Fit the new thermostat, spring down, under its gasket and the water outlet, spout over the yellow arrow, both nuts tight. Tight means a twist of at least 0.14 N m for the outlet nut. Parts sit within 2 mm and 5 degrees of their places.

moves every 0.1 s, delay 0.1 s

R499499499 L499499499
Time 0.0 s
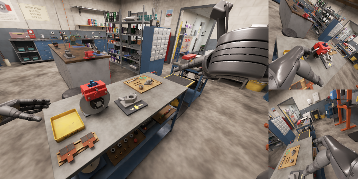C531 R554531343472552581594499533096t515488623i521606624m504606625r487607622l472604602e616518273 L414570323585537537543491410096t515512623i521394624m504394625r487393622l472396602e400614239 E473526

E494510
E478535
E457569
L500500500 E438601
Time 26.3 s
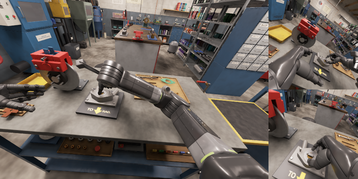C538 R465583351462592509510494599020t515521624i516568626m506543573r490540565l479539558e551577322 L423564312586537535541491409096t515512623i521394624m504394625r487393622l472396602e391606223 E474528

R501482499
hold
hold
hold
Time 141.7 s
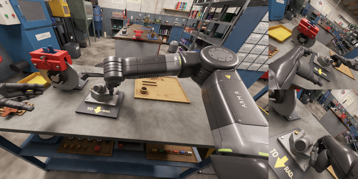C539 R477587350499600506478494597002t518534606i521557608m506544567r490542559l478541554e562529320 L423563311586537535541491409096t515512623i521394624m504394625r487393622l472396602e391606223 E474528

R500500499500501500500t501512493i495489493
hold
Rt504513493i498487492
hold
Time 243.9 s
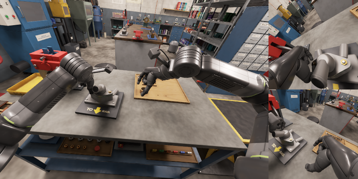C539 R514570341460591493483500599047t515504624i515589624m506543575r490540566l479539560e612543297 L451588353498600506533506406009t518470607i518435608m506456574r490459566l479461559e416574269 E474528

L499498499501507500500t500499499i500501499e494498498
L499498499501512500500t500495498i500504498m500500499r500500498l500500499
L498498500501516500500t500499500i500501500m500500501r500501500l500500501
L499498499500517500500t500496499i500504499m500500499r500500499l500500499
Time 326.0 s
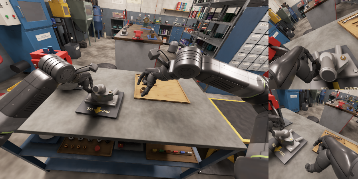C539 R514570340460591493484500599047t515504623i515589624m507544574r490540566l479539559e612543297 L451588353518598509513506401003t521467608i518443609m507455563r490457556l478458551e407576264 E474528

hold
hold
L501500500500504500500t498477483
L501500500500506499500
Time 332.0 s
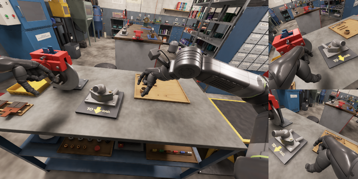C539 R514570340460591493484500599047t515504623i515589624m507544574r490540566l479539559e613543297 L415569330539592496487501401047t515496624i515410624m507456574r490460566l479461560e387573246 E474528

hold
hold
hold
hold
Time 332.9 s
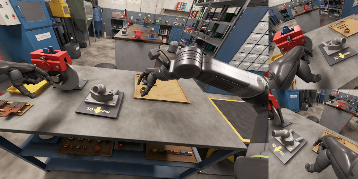C539 R514570340460591493484500599047t515504623i515589624m507544574r490540566l479539559e613543297 L414570329540591495486500401047t515496624i515410624m507456574r490460566l479461560e387573246 E474528

done
